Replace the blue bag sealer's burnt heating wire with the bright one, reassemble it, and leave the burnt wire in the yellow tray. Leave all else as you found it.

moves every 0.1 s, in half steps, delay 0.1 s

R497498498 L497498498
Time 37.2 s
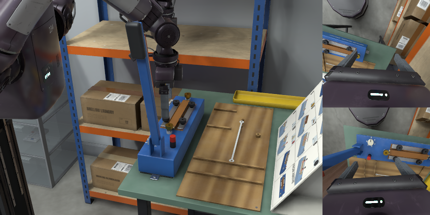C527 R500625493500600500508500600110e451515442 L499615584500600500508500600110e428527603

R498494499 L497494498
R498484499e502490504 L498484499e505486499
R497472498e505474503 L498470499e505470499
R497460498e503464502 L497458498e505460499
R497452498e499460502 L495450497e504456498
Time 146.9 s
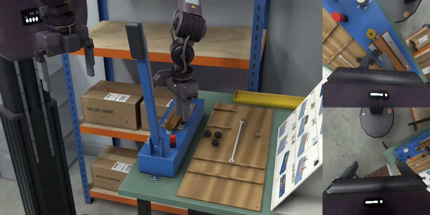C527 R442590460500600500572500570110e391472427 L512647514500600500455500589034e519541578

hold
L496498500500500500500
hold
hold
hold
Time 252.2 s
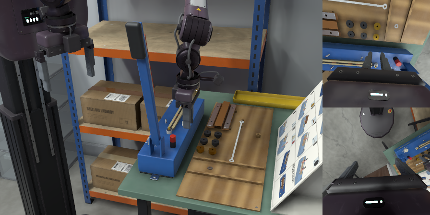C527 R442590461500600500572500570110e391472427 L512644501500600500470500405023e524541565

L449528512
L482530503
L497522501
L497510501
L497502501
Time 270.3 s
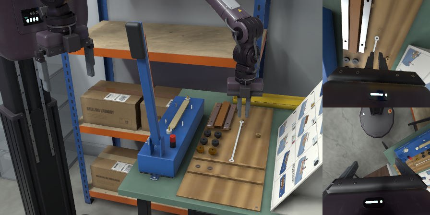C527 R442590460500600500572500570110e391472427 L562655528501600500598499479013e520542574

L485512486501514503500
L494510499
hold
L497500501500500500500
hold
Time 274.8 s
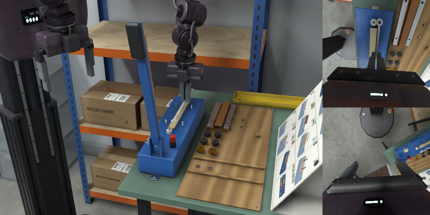C527 R441590461500600500572500570110e391472427 L514643537501600500595499470005e500537600

L495522501
hold
hold
hold
L497498501
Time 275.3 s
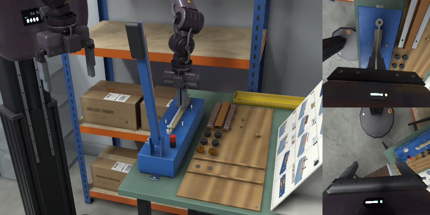C527 R442590460500600500572500570110e391472427 L512648538500600500595500470005e501537599

hold
hold
L498500499
L498500499
hold
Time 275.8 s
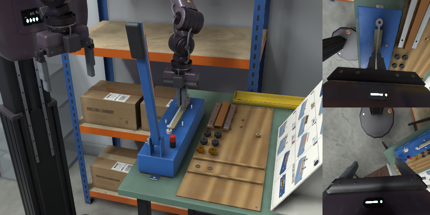C527 R442590460500600500572500570110e391472427 L512648538500600500595500470005e501537599

hold
hold
hold
L497500498
hold
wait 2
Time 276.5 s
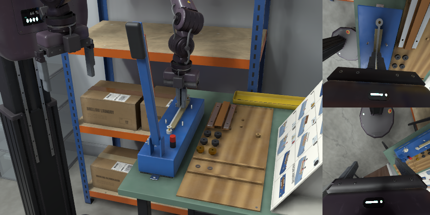C527 R442590460500600500572500570110e391472427 L512648538500600500595500470005e501537599

hold
hold
L497496501
hold
L497498501
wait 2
L497502501
L497504501
L498506499
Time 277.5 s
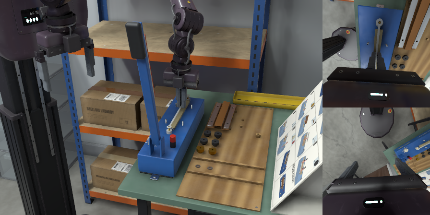C527 R442590460500600500572500570110e391472427 L512649538500600500595500470005e501537599

L498506499
L497506501
L497506501
hold
L497500501
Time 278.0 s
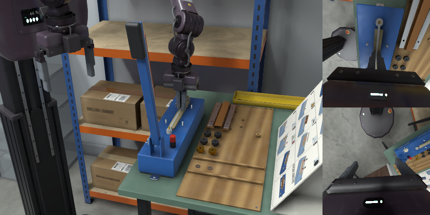C527 R442590460500600500572500570110e391472427 L512651538500600500595500470005e502538598

hold
hold
L497498501500498500510
L497498501500498500508
hold
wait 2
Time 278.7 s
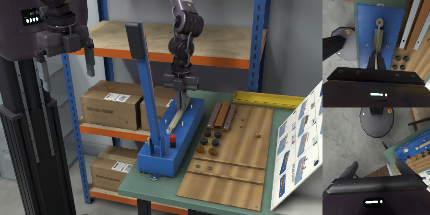C527 R442590460500600500572500570110e391472427 L512651538500600500596500470013e502538598

hold
hold
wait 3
L499478497500506500500
L502458489500516500510
L510466455500534500500
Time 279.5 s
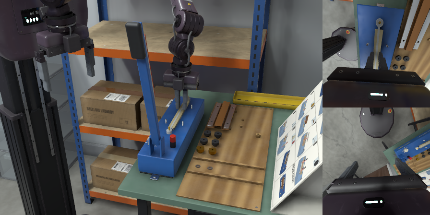C527 R442590460500600500572500570110e391472427 L512649538500600500595500469013e502537598

L521484415500552500500
L529494394501560498500
L532498389500562500500
L531498391500562500500e566502390
L527496393500562500500e555496386
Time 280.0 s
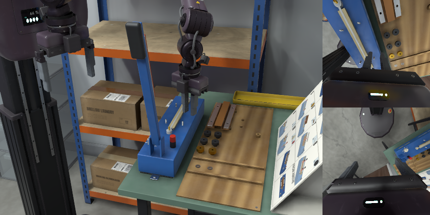C527 R442590460500600500572500570110e391472427 L519644515500600500570500428023e517540580

L528496392498560499500e542498388
L527500393498560499500e530502393
L528510396498566499500e521500392
L526526407498568499500
L517552438501564498500
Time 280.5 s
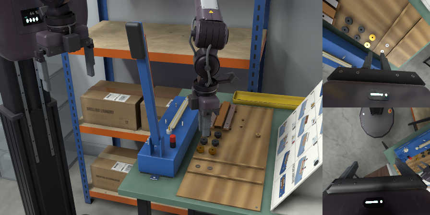C527 R442590460500600500572500570110e391472427 L527646485499600500515500401023e528539549

L504572472500556500500
L500566493498540499500
L499546502498522499500
L498522503498510499500
hold
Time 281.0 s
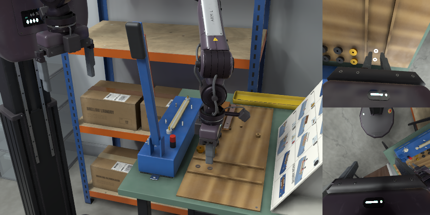C527 R442590460500600500572500570110e390472427 L530661476500600500471500404023e528546534

hold
hold
L497516501
L497530501
L497526501
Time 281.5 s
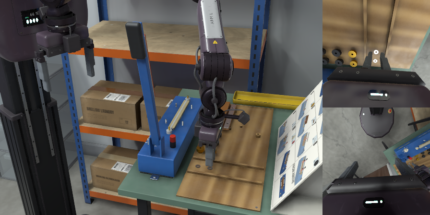C527 R442590460500600500572500570110e390472427 L530664476500600500470500405023e528547534

L497516501
L497510501
L497504501
hold
hold
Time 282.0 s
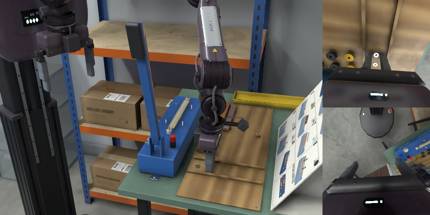C527 R442590461500600500572500570110e390472427 L530668476500600500470500405023e527549533

hold
L497504501500500500488
hold
hold
hold
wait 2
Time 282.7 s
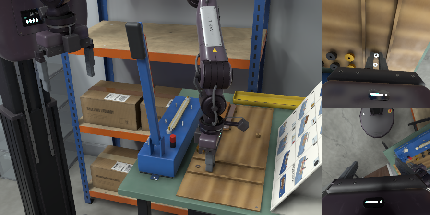C527 R442590461500600500572500570110e390472427 L530668476500600500470500405013e527549532

hold
L496504502500500500497
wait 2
L496480502
L496450502
L499416502e508454523
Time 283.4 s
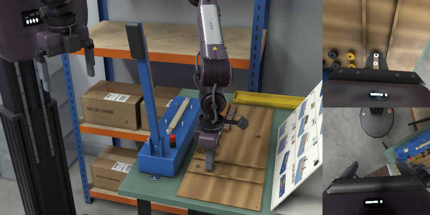C527 R442590460500600500572500570110e390472427 L530665476500600500470500405013e527549533

L496396511e507444532
L489410547
L483440585
L482470610
L481490621
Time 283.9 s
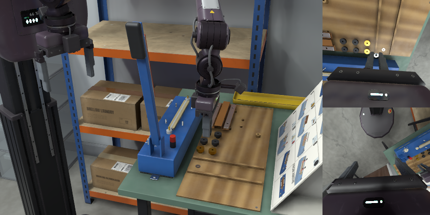C527 R442590460500600500572500570110e390472427 L528644489500600499470500405013e528537550

L480500622
L479500620
L479500620
L479498620
L481498621
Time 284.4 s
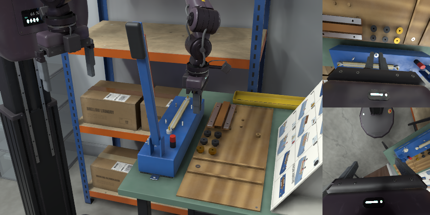C527 R442590461500600500572500570110e390472427 L523644523500600500470500405013e515538584

L481500621
L481500616
L482500607
L486508575
L492518542
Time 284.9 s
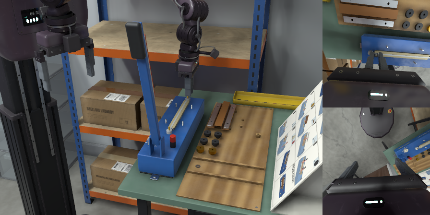C527 R442590461500600500572500570110e390472427 L519644555500600500470500405013e486538608

L495520516
L498514503
L498506499
hold
hold
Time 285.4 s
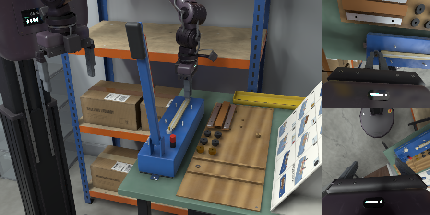C527 R442590460500600500572500570110e390472427 L519648558500600500470500405013e484537609

hold
L497500501
L497502501
L498504499
L498506499
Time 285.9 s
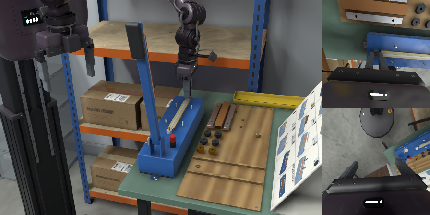C527 R442590460500600500572500570110e390472427 L518649558500600500470500405013e484537609

L497506501
L499504502
L497502501
hold
hold
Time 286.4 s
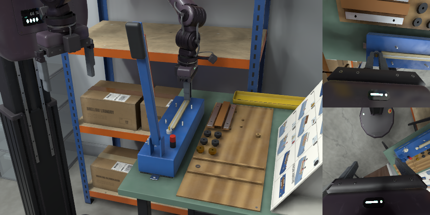C527 R442590461500600500572500570110e390472427 L518650558500600500470500405013e485537609

hold
L497498501500500500510
hold
hold
L498498499
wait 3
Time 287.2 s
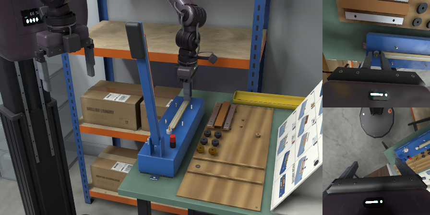C527 R442590460500600500572500570110e390472427 L518650558500600500470500405023e485537609

L497498501
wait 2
L498476496
L498458487
L500468449
L500486408
L504496386
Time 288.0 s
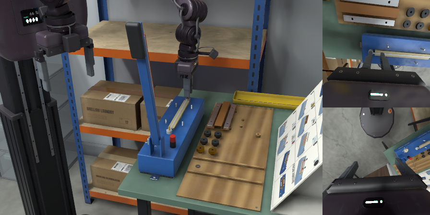C527 R441590461500600500572500570110e390472427 L519644550500600500470500405023e487537608

L505500385
L503498384
L500496384e591498398
L499496386e581492388
L501498387
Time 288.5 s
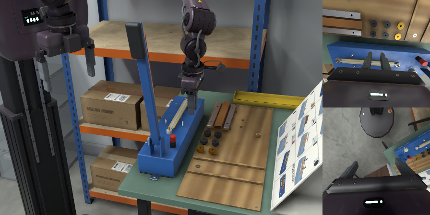C527 R442590460500600500572500570110e391472427 L520644518500600500470500405023e514539585

L502498385
L503500384
L503510388
L500524401
L499550434e506522411
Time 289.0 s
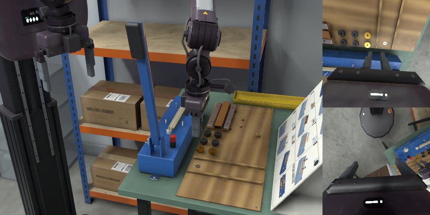C527 R442590460500600500572500570110e391472427 L521646486500600500470500405023e528539552

L498572467
L499568490
L499548502
L498522503
hold
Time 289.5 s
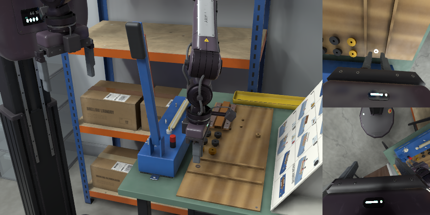C527 R442590461500600500572500570110e391472427 L521662479500600500470500405023e528546537

L497498501
hold
L497502501
L499514502
L499528502
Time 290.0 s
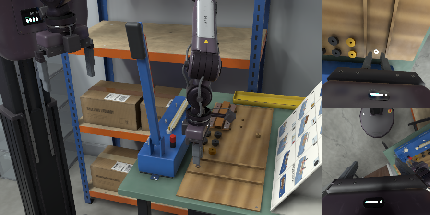C527 R442590460500600500572500570110e391472427 L521663479500600500470500405023e528547537

L498526499
L496516500
L498508499
L497504501
hold
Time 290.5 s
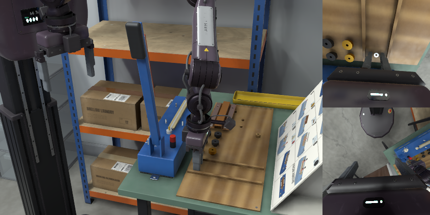C527 R442590460500600500572500570110e391472427 L521668479500600500470500405023e527550535

L497504501
L497504501500500500487
hold
hold
hold
hold
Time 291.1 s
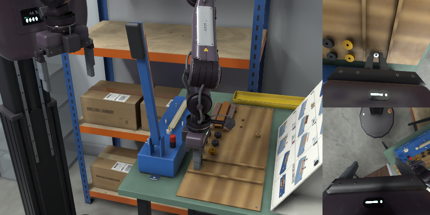C527 R442590461500600500572500570110e391472427 L521668479500600500470500405014e527550535

hold
L497504501500500500496
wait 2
L497484501
L497460501
L497428501
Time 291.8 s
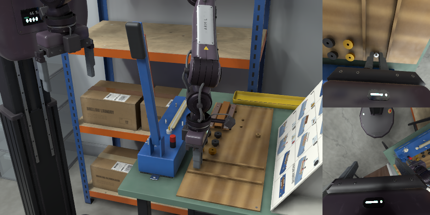C527 R442590460500600500572500570110e391472427 L521666479500600500470500405014e527550536

L493408505
L477408524e504454537
L459424546
L443456566
L431486578
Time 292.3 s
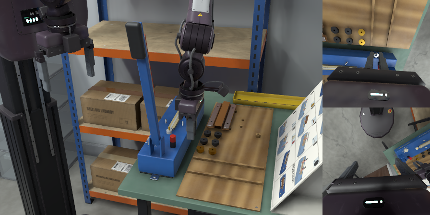C527 R442590460500600500572500570110e391472427 L516644486500600499470500405014e528539547

L431500578
L440502567
L459510543
L479520520
L492520507
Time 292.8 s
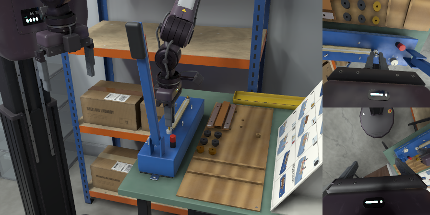C527 R442590461500600500572500570110e391472427 L501645503500600500470500405014e525540563

L497512501
L499504502
hold
hold
hold
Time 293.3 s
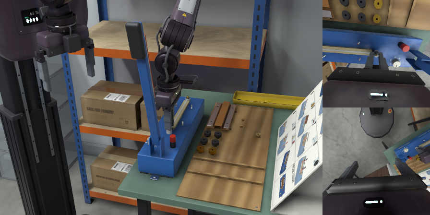C527 R442590460500600500572500570110e391472427 L501648503500600500470500405014e525541563

L497500498
hold
hold
hold
L497500501
L497502501
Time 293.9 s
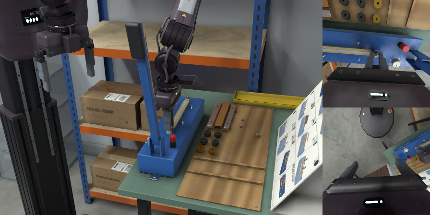C527 R442590460500600500572500570110e391472427 L501648503500600500470500405014e525541562

L497504501
L498506499
L498506499
L497504501
L497502501
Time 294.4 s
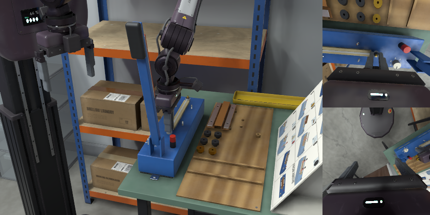C527 R442590460500600500572500570110e391472427 L501650503500600500470500405014e525542562

hold
hold
L497498501500500500510
L497498501500500500509
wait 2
L498498499
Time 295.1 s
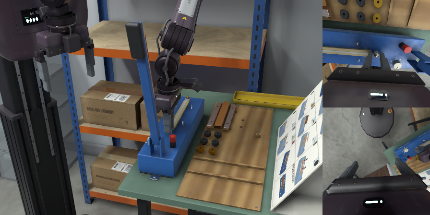C527 R442590460500600500572500570110e391472427 L501650503500600500470500405023e525542562

hold
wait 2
L497476501e501486503
L505454499500500500511
L538454490
L575466483
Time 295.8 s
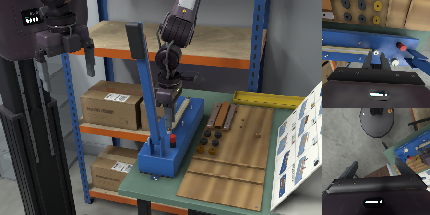C527 R442590460500600500572500570110e391472427 L503644503500600500470500405023e525540563

L594494478
L592526477
L562558485
L527578493e510522459
L505570499499500497500e508518463
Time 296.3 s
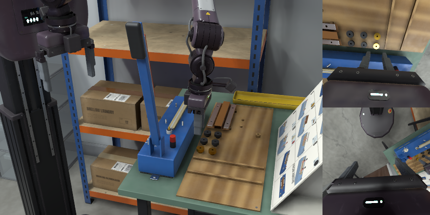C527 R442590460500600500572500570110e391472427 L524651498499600500470500405034e526540560

L497548501e504516477
L495524501e501514487
Le500506500
hold
L497498501
